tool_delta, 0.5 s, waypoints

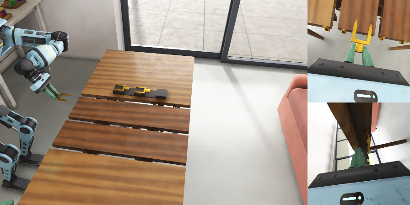R -582 976 449, 92 3 39, -3 100 -1, 0. L -527 876 989, 56 82 -12, -21 0 -98, 21. Base. Camera 1691, 0 68 73, 100 0 0

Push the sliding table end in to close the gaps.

R512542516503504500500 L458508529503500494479 B500500500
